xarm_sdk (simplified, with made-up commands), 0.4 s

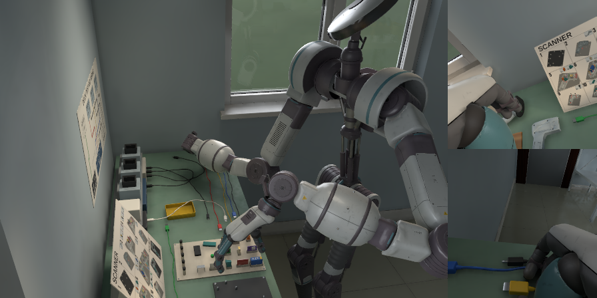R 214 -690 720, -19 -37 -91, -86 51 -3, 15, tips 24 34 133, 25 84 136, 9 54 93. L 604 274 1052, 0 0 -100, -100 0 0, 119, tips 21 14 152, 30 -130 154, 6 -130 154. Base. Camera 1069 1058 1911, -40 -78 -49, -89 46 1
right.set_servo_cartesian([213.8, -690.5, 720.2, -177.9, -24.6, -121.8])
right.set_gripper_position(105)
right.move_thumb(24.2, 33.9, 133.1)
right.move_index(25.4, 83.9, 135.6)
right.move_middle(8.7, 54.2, 92.9)
left.set_servo_cartesian([604.0, 274.2, 1051.8, 180.0, 0.0, -90.0])
left.set_gripper_position(850)
left.move_thumb(21.4, 13.5, 151.9)
left.move_index(29.9, -129.6, 153.6)
left.move_middle(5.8, -130.1, 154.5)
base.move(0.0, 0.0, 0.0)

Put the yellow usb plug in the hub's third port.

right.set_servo_cartesian([214.5, -691.1, 720.1, -177.9, -24.6, -121.8])
right.set_gripper_position(53)
right.move_thumb(24.2, 37.9, 133.1)
right.move_index(26.7, 76.4, 135.7)
right.move_middle(8.7, 54.2, 92.3)
left.set_servo_cartesian([604.2, 273.4, 1051.7, 180.0, 0.0, -90.0])
left.move_thumb(21.3, 13.5, 151.9)
base.move(0.1, 0.0, 0.0)
